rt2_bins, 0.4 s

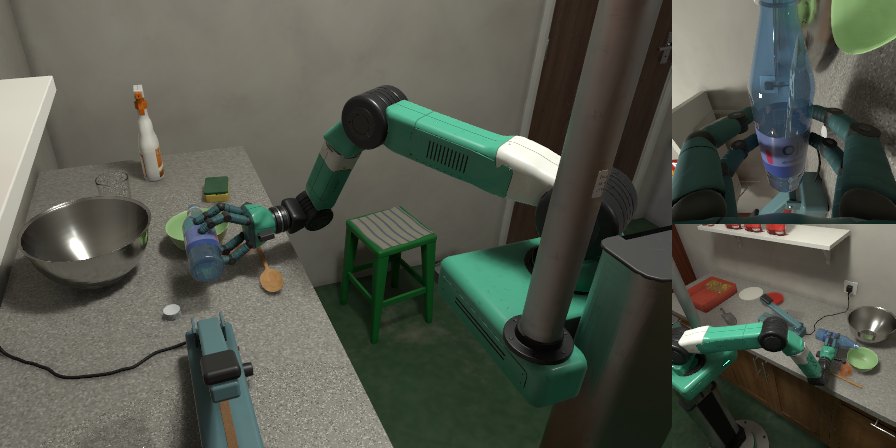R 486 534 108, -17 99 -1, 6 0 -100, 54, tips 18 -36 146, 18 34 146, -18 34 146, -18 -36 146. Camera -466 581 710, 80 -28 -52, -33 -94 0

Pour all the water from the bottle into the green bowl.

0 129 128 131 127 140 128 176 128 128 128 128 128 128 128 128 128 128 128 128
